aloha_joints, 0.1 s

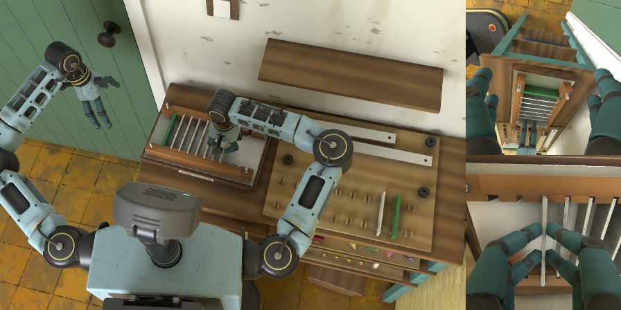R joints 103 33 -102 103 99 -82 -9, 451 -90 77, 0 1 -100, 21 98 1, 0, tips 19 -7 131, 19 9 131, -19 8 131, -19 -8 130. L joints 103 54 -88 87 -71 95 35, 512 246 185, -1 -24 -97, 100 -1 0, 112, tips 19 66 131, 19 -66 131, -19 -66 131, -19 66 131. Torso joints 577. Base. Camera -209 -183 1409, 43 5 -90, 5 -100 -3
[1.803, 0.940, -1.538, 1.516, -1.240, 1.661, 0.612, 1.00, 0.019, 0.066, 0.131, 0.019, -0.066, 0.131, -0.019, -0.066, 0.131, -0.019, 0.066, 0.131, 1.790, 0.580, -1.781, 1.801, 1.729, -1.431, -0.165, 0.00, 0.019, -0.007, 0.131, 0.019, 0.009, 0.131, -0.019, 0.008, 0.131, -0.019, -0.008, 0.130, 0.577, 0.000, 0.000, 0.000]

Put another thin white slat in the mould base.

[1.803, 0.940, -1.538, 1.517, -1.240, 1.661, 0.612, 1.00, 0.019, 0.066, 0.131, 0.019, -0.066, 0.131, -0.019, -0.066, 0.131, -0.019, 0.066, 0.131, 1.764, 0.580, -1.795, 1.804, 1.702, -1.407, -0.160, 0.00, 0.019, -0.003, 0.129, 0.019, 0.001, 0.128, -0.019, 0.002, 0.128, -0.019, -0.002, 0.128, 0.577, 0.000, 0.000, 0.000]
